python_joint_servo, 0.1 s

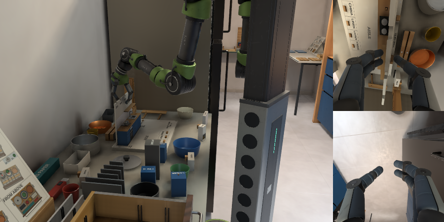R joints 67 2 97 -40 -93 -101, 172 -618 150, 0 0 -100, 88 48 0, 23, tips 0 -21 146, 12 20 147, -12 20 147. L joints -7 8 101 -20 -81 -145, 544 192 208, -9 -5 -99, 86 50 -10, 23, tips 0 20 145, 12 -20 147, -12 -19 147. Torso joints 838. Base. Camera -543 1169 640, 60 -73 -32, -77 -63 0
right.servo_j([1.172, 0.031, 1.701, -0.696, -1.628, -1.755])
right.gripper.move(0.023)
right.move_thumb(0.000, -0.021, 0.146)
right.move_index(0.012, 0.020, 0.147)
right.move_middle(-0.012, 0.020, 0.147)
left.servo_j([-0.121, 0.134, 1.765, -0.347, -1.411, -2.525])
left.gripper.move(0.023)
left.move_thumb(0.000, 0.020, 0.145)
left.move_index(0.012, -0.020, 0.147)
left.move_middle(-0.012, -0.019, 0.147)
torso.move(0.838)
base.move(0.000, 0.000, 0.000)

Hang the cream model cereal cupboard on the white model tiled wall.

right.servo_j([1.185, 0.028, 1.705, -0.698, -1.632, -1.753])
right.gripper.move(0.024)
left.servo_j([-0.121, 0.139, 1.775, -0.346, -1.425, -2.530])
left.gripper.move(0.024)
left.move_thumb(0.000, 0.021, 0.146)
left.move_middle(-0.012, -0.020, 0.147)
